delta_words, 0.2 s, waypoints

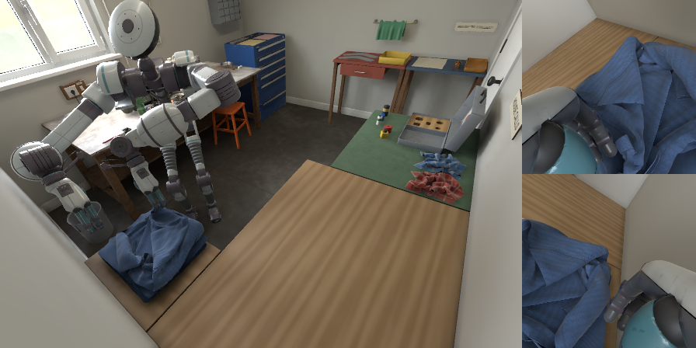R -646 626 568, 0 100 0, 69 0 -72, 59, tips 21 18 153, 30 98 154, 6 98 154. L -496 697 709, -1 100 1, -74 -1 68, 33, tips 21 -31 153, 30 -84 154, 6 -86 154. Base. Camera 797, -5 63 77, 100 8 0

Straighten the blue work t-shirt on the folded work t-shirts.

R right 0t500500500i500500500m500500500 L down 1 tipaway 0 close 4t500501500i500499500m500501500 B500500500
